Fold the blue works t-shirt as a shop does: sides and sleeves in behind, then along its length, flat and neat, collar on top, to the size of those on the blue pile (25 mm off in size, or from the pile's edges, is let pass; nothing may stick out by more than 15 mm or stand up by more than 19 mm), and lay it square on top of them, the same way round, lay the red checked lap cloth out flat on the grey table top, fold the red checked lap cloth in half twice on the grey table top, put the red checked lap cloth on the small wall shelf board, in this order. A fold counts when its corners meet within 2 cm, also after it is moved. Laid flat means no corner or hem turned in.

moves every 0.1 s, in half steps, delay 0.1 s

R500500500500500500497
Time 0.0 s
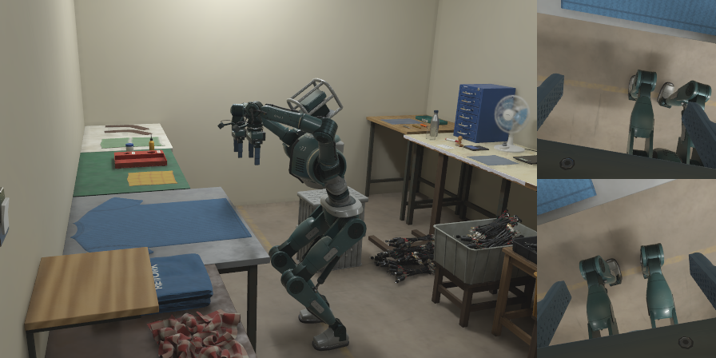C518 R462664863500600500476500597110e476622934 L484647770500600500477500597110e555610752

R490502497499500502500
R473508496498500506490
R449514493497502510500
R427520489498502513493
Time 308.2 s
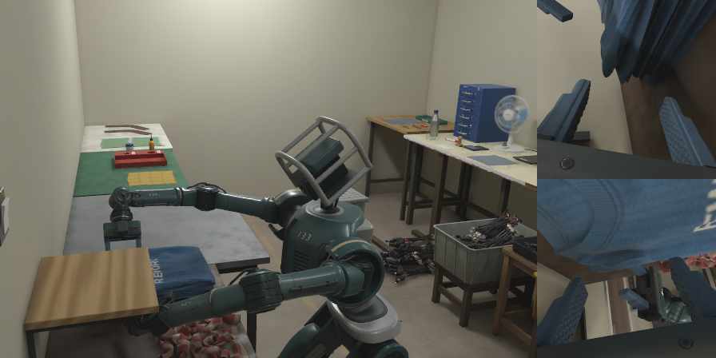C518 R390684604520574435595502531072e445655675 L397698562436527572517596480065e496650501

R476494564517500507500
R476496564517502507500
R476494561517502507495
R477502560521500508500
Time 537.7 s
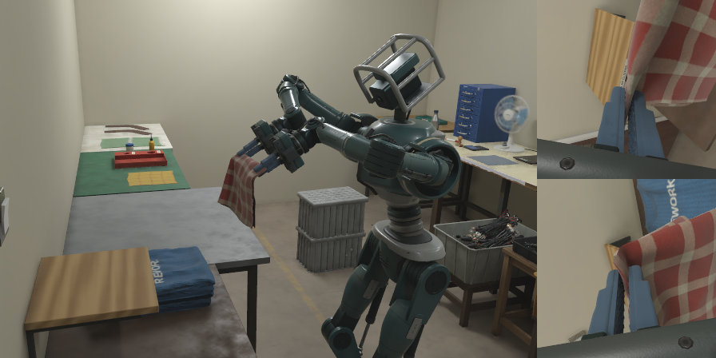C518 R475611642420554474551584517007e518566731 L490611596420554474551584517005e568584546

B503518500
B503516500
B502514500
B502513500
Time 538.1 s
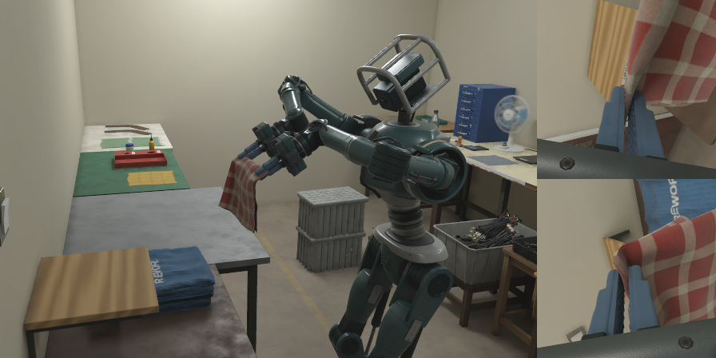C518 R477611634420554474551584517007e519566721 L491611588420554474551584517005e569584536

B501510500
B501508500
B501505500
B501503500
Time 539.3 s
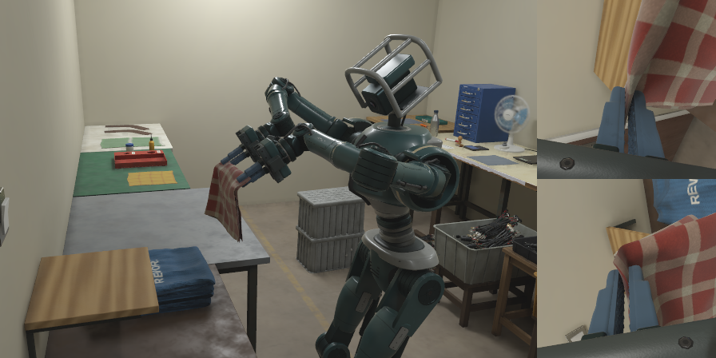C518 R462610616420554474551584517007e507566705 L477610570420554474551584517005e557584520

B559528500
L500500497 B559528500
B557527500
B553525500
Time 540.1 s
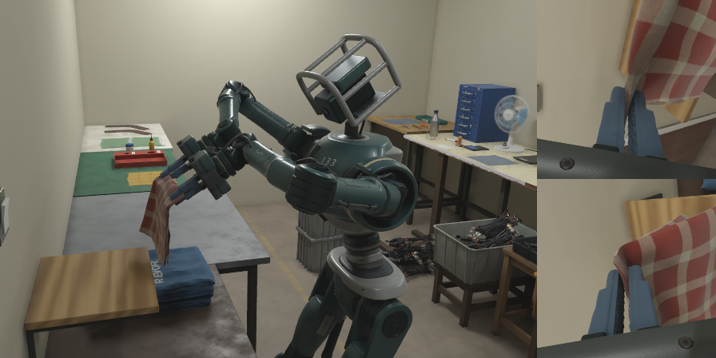C518 R425611581420554474551584517007e470566670 L440611535420554474551584517005e520584484

B510505500
hold
hold
hold
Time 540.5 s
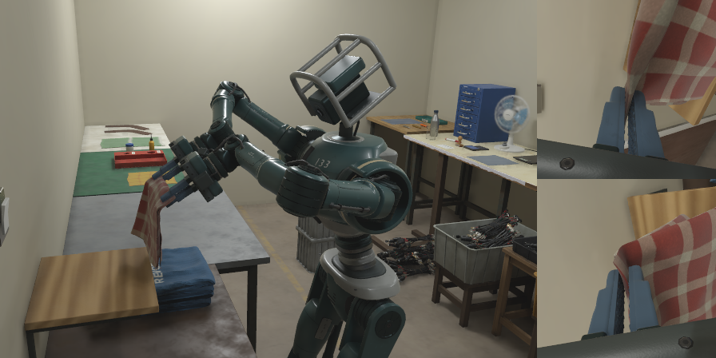C518 R423611578420554474551584517007e465566665 L437611532420554474551584517005e515584480

hold
hold
hold
hold
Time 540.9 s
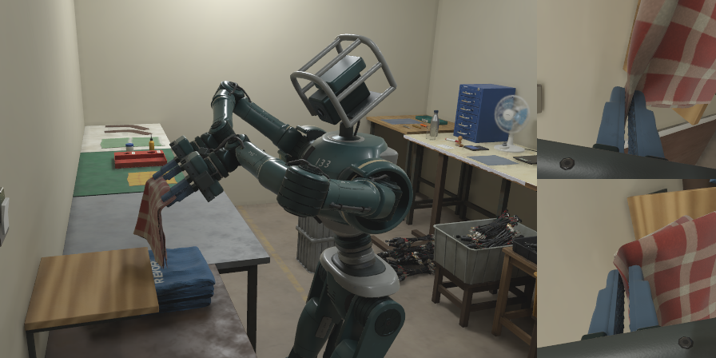C518 R423611578420554474551584517007e465566665 L437611532420554474551584517005e515584480

hold
hold
hold
hold
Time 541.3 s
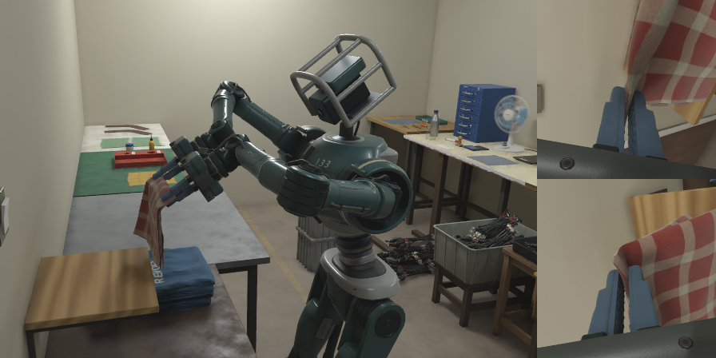C518 R423611578420554474551584517007e465566665 L437611532420554474551584517005e515584480

hold
hold
hold
hold
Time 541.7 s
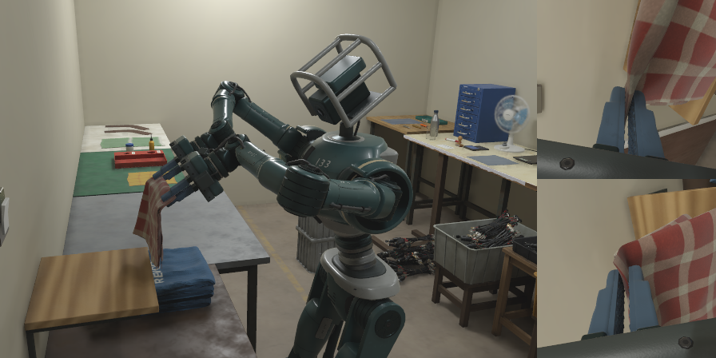C518 R423611578420554474551584517007e465566665 L437611532420554474551584517005e515584480

hold
hold
hold
hold
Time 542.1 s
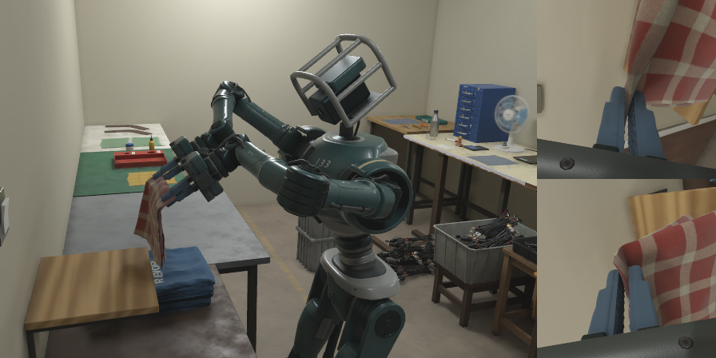C518 R423611578420554474551584517007e465566665 L437611532420554474551584517005e515584480

hold
hold
hold
hold
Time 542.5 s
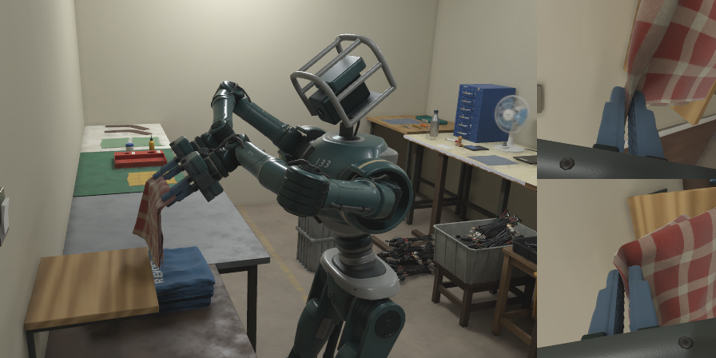C518 R423611578420554474551584517007e465566665 L437611532420554474551584517005e515584480

hold
hold
hold
hold
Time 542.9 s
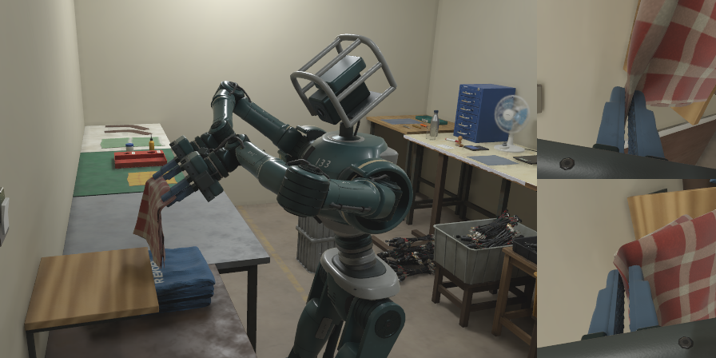C518 R423611578420554474551584517007e465566665 L437611532420554474551584517005e515584480

hold
hold
R492500497 L492500497
R483500490 L483500490
R470500484 L470500484
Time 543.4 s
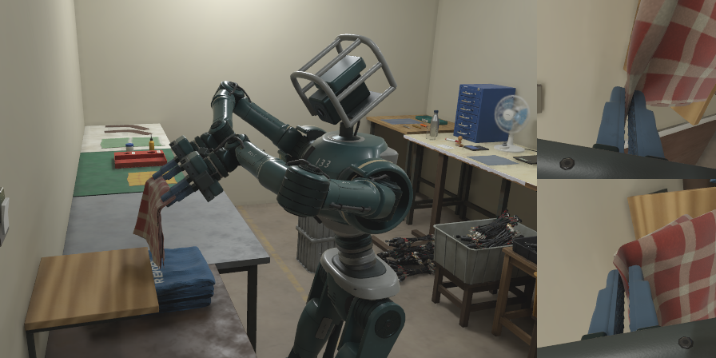C518 R422611578420554474551584517007e465566665 L437610531420554474551584517005e515584480

R461500479 L461500479
R457498477499500502500 L458500480499500502500
R457500477 L456500479
R459500478 L457498477
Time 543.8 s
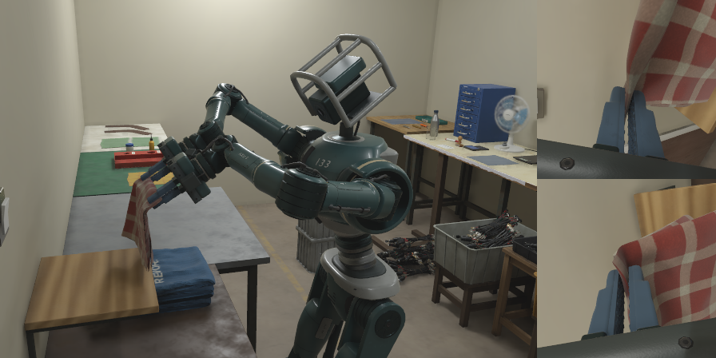C518 R414611573420553474551585517007e463568661 L429611527420554474551584517005e514586480

R459498478 L459498478
R457498477e494502474 L459500478
R457498477 L457500477
R459498478499500502500 L457500477499502502500
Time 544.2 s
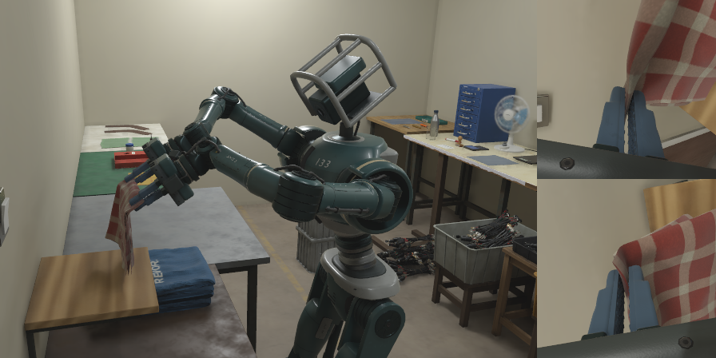C518 R405610568420553474551585517007e461569655 L420610522420553473551585517005e512587481

R459500478 L458498480e493500507
R457500477 L458500480e490500510
R456504479 L458502480e486504512
R458506480 L457508482502500501500e486508512
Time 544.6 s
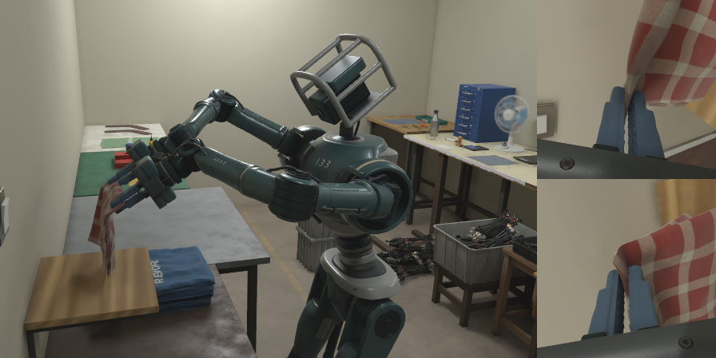C518 R396610564419553474550585516007e459571649 L410610517419553474550585516005e510588483

R457506482500500503500 L457508482500500503500
R458508480 L457508482
R458508480499500502500 L457506482
R458508480 L457508482
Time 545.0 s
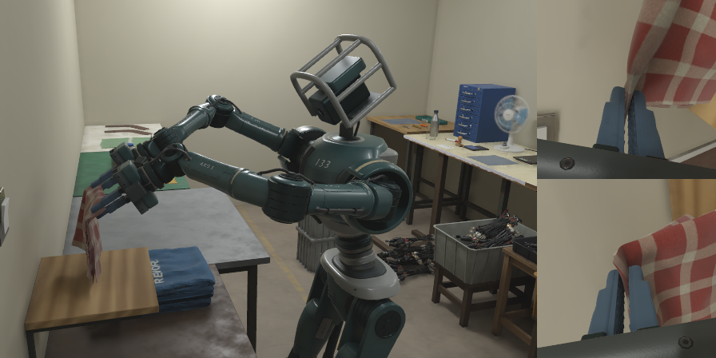C518 R386612559419552474549585517007e457575643 L401612513419552474549586516005e507590486

R457508482499500502500 L458508483
R458508483 L458506483499500502500
R458508483 L457506482
R458506480499500502500 L457508482
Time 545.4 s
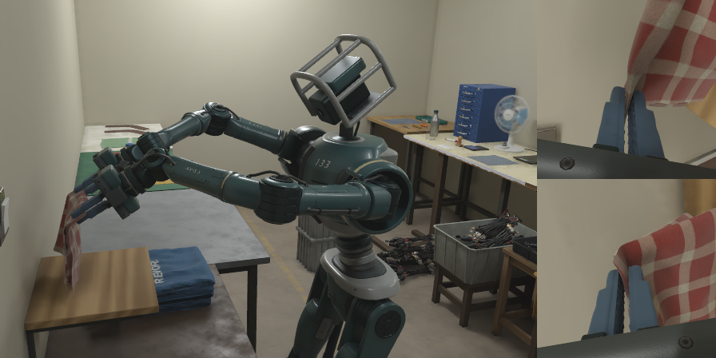C518 R377614555419552474549586516007e456580635 L391614509418551474549586516005e503592490

R458508483 L458508483
R469508485 L468506487
R477504491 L478504489
R489500495
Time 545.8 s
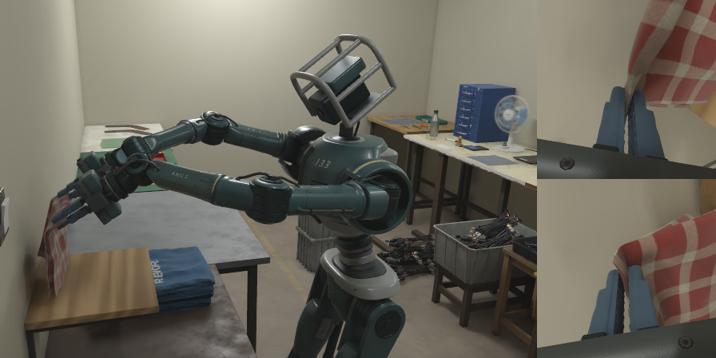C518 R368616551418551474549586516007e456585627 L383616505418551474549586516005e498595496

L498500499
hold
hold
hold
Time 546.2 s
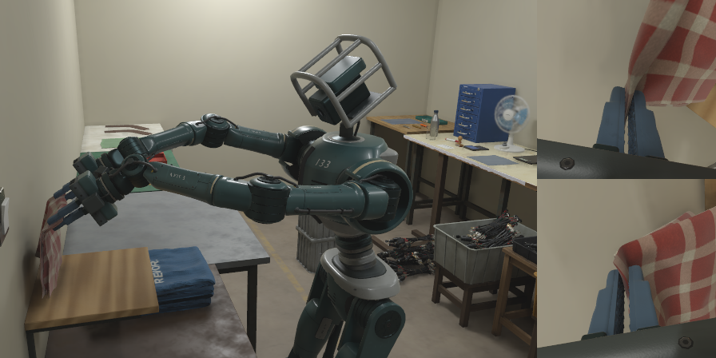C518 R367616550418551473549586516007e456586625 L381616504418551474549586516005e498595497

hold
hold
R499498502 L499498502
hold
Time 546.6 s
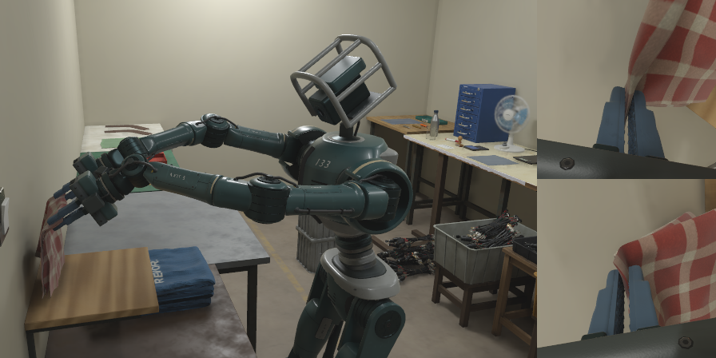C518 R367616551418551474549586516007e456586625 L381616504418551474549586516005e498595497

hold
hold
hold
hold
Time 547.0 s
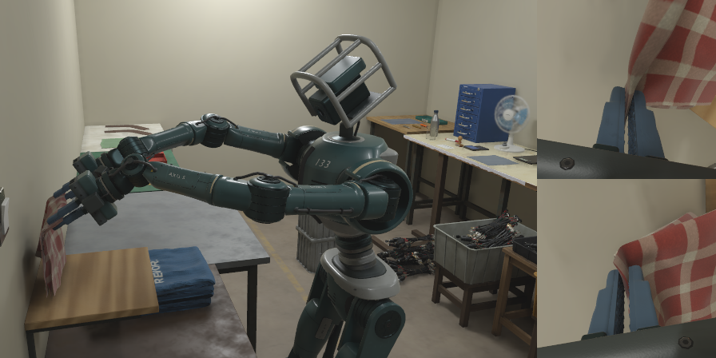C518 R366616551418551474549586516007e456586625 L381616505418551474549586516005e497595498

hold
hold
hold
hold
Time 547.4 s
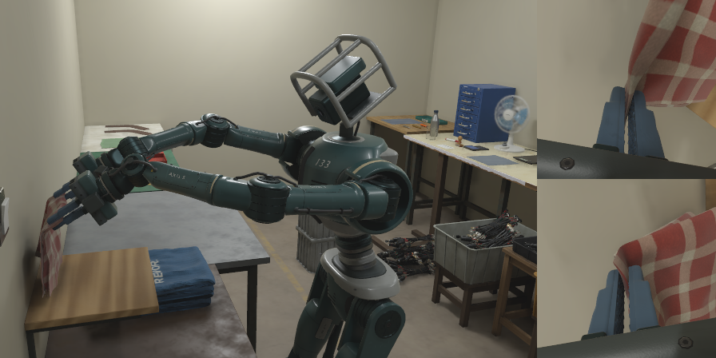C518 R366616551418551474549586516007e456586625 L381616505418551474549586516005e497595498

hold
hold
hold
hold
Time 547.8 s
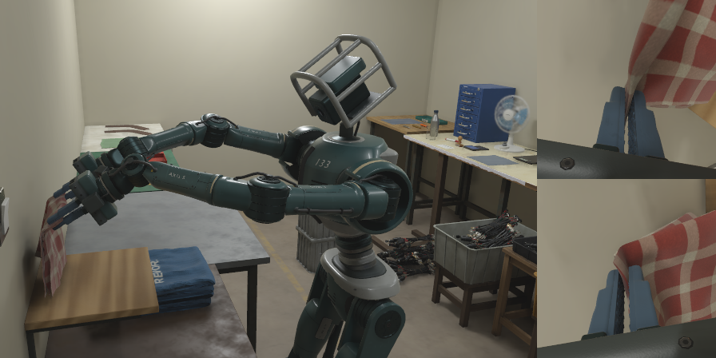C518 R366616551418551474549586516007e456586625 L381616505418551474549586516005e497595498

hold
hold
hold
hold
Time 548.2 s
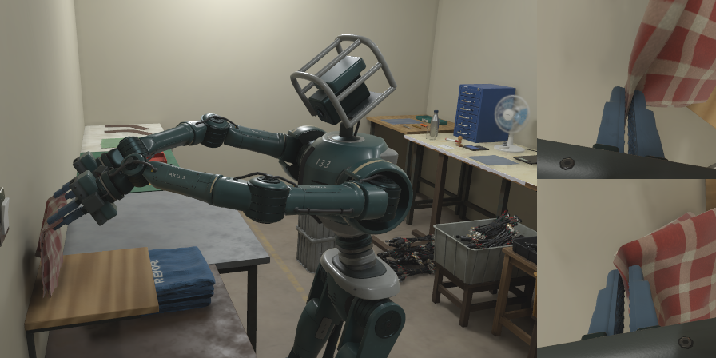C518 R366616551418551474549586516007e456586625 L381616505418551474549586516005e497595498

hold
hold
R504504501 L503504502
R506508502 L508510503
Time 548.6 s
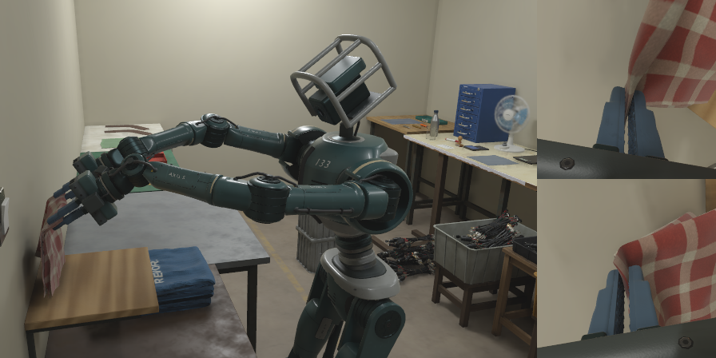C518 R367616551418551474549586516007e456586625 L381616505418551474549586516005e497595498

R512514504 L513514502
R517518504 L516516502
R520516507 L519518504e510498483
R521514508501500498500 L521516508
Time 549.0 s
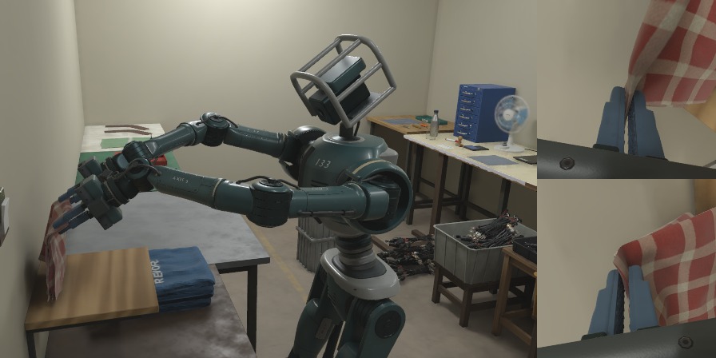C518 R369619551418551474549586516007e455586628 L384619506418551474549586516005e499596495

R521514508 L521514508501500498500
R520514507 L521514505
R521516505 L521516505
R520518507501500498500e501492513 L520518507
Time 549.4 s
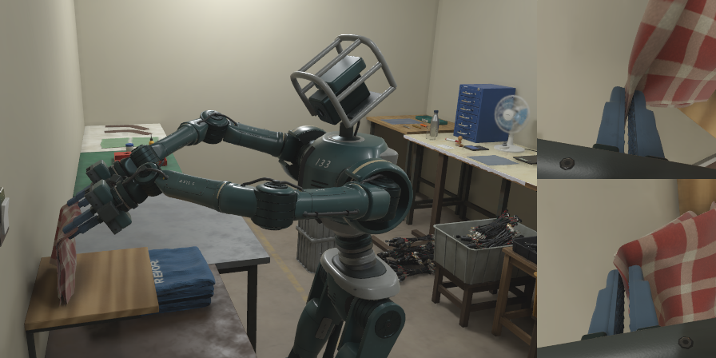C518 R374622553419552474549586516007e455584632 L389622507418552474549586516005e501596491

R518518506 L518518506501498498500
R518518506 L518518506
R518518506501500498500 L518518506500500497500
R518518506 L518520506
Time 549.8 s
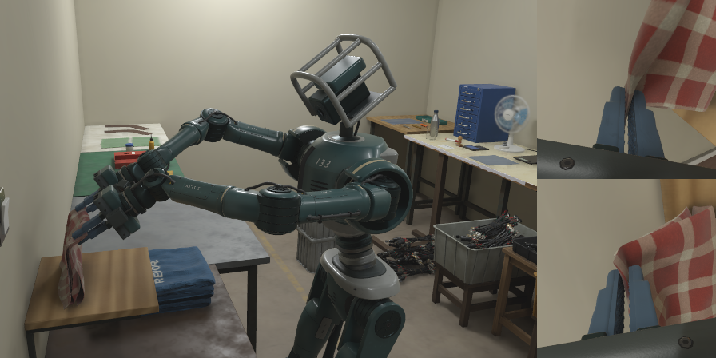C518 R379626555419553474550585517007e455584635 L393626508419553473550585516005e504597488

R518520506 L520520507501500498500
R517520507500500497500 L518518506
R514514505 L512514504
R510508503 L508510503
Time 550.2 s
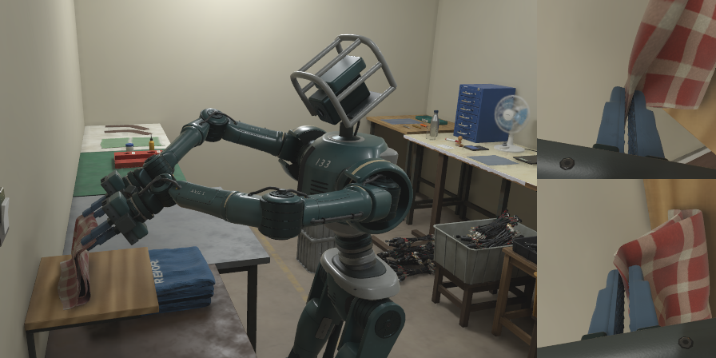C518 R382630556420554474551584517007e454584637 L397630510420553474550585517005e505599486

R504506501 L506506502
hold
L500500500
hold
R502500501
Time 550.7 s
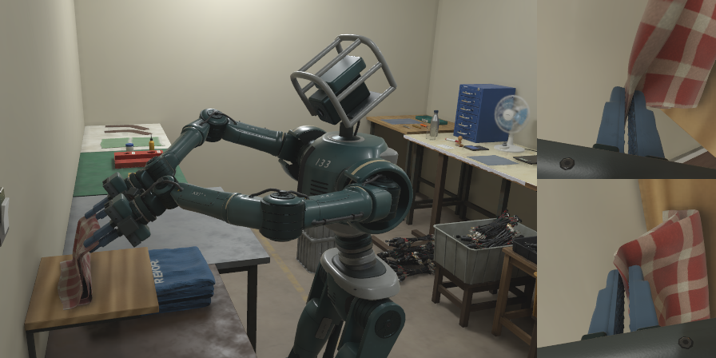C518 R383631556420554474551584517007e454584637 L398631510420553474551585517005e505599485

R504504501 L504504501
R508508503 L508510503501500498500
R515516506 L514516505
R520522507 L520520507
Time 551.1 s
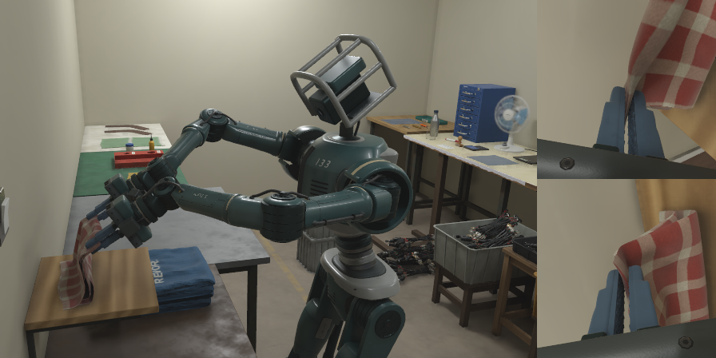C518 R384632556420554474551584517007e454584638 L399632510420554474551584517005e506600485

R521524508501500498500 L523524506500500497500
R521524508 L523524506
R521522508 L521524508
R521524508 L521524508501502498500e510500490
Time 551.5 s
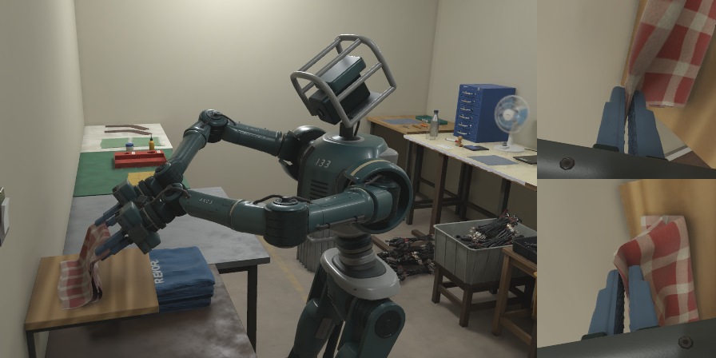C518 R389637558420555474552584517007e454585640 L404637512421555474552584517005e507602483

R521522508501500498500 L521522508e510502490
R521522508 L521522508501500498500e509506491
R520524507e499502504 L521524508
R520526507500500497500 L521522505500500497500
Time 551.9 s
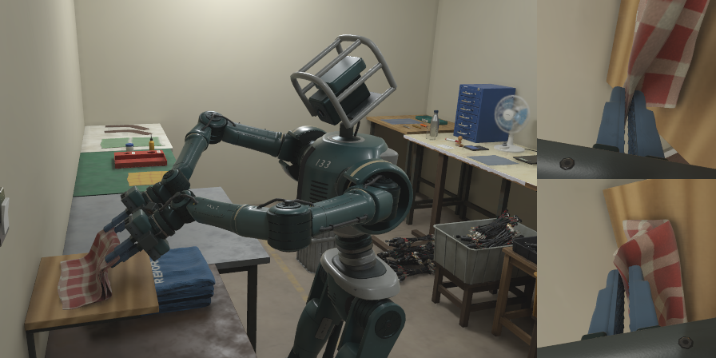C518 R394643560421555475552583518007e453587642 L409643514421556475553583517005e509603481

R520522507 L521524505
R521526508 L521526508
R521524508 L520524509
R521524508501500498500 L521524508501500498500
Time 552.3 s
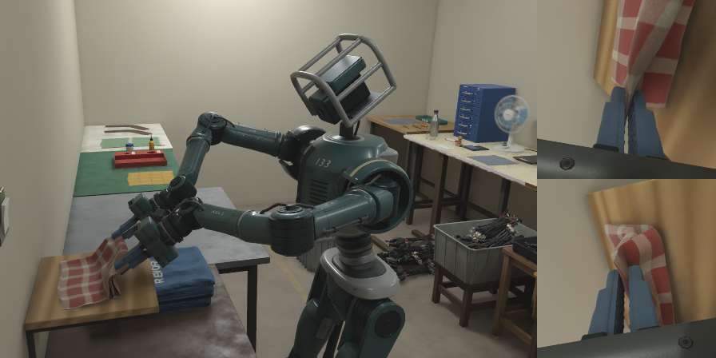C518 R398648561421556475553583517007e453588643 L413648515421556475554583517005e510605480

R520522507 L521524505
R520524507 L520524507501500498500
R521524508 L519524508
R521524508500500497500 L521524508
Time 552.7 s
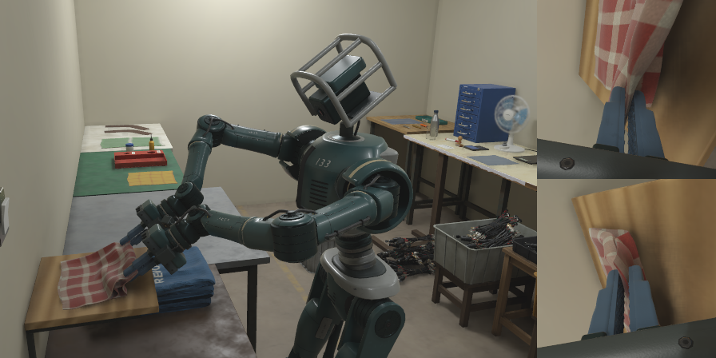C518 R403653563422557475554582518007e452590644 L418653517422557475554582518005e512607478

R521522508 L523524506500500497500
R520520507501500498500 L523522506
R517516504 L517518507501500498500
R512512504 L512512504
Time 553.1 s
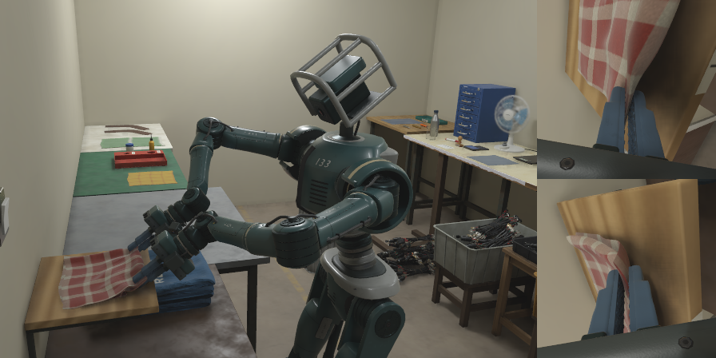C518 R407657565422558475555582518007e452592645 L422658519423558475555581517005e513610478

L506506502
hold
hold
hold
R498496499500500500506 L497498500500500500510
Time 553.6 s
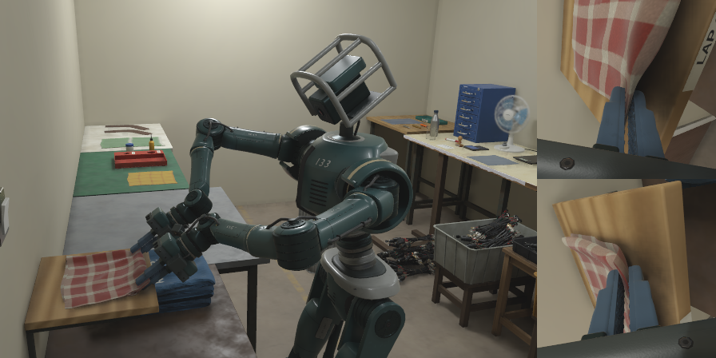C518 R408659565422558475555582518007e452593645 L423659519423558475555581518005e513611477

R497494498500500500513 L496494499500500500514
R497494498 L496492499
R497494498498500499506 L497494498500500500507
R497494498 L497494498
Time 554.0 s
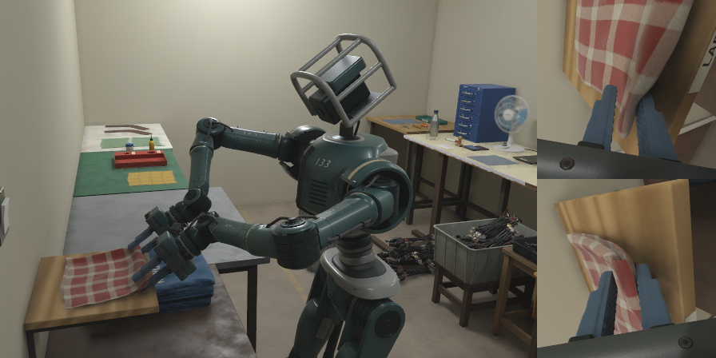C518 R408658565423558475555581518024e452593645 L423658519423558475556581518023e513610477

R497494500501500498506 L497494498500500500505
R502496501502500497500e503486500 L502494501501500496500
R508496503501500496505 L508496503502500494505
R512496504502500494500 L512496504502500494500
